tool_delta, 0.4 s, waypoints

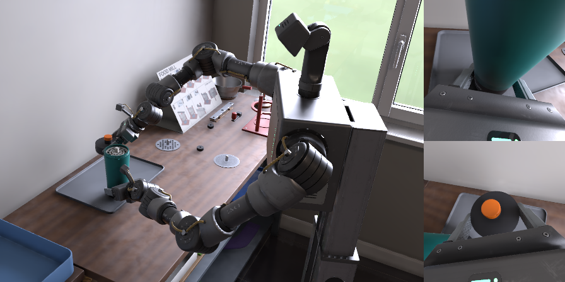R -330 905 1589, -73 68 0, 0 0 100, 94. L -276 1003 1449, -57 42 70, 78 0 63, 75. Base. Camera 1034, 3 48 88, 100 -7 0

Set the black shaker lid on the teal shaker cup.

R562455419499499501493 L499499500500499500490
